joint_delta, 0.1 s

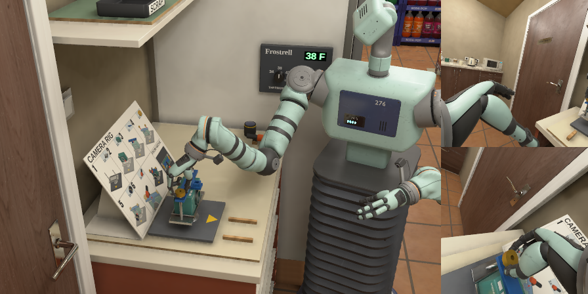R joints 52 9 30 90 17 -124 56, 580 -393 163, 0 0 -100, 75 -66 0, 13, tips 6 21 105, 17 57 106, 5 38 59. L joints 12 31 -16 135 45 -56 85, 434 88 183, 26 -86 -45, -95 -16 -25, 81, tips 13 10 103, 18 -89 104, 3 -89 105. Torso joints 280. Base. Camera 1554 294 952, -76 -43 -48, -49 87 -1

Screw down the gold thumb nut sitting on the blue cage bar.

R500500500500500499500487t507504499i495496499m500500500 B500500500
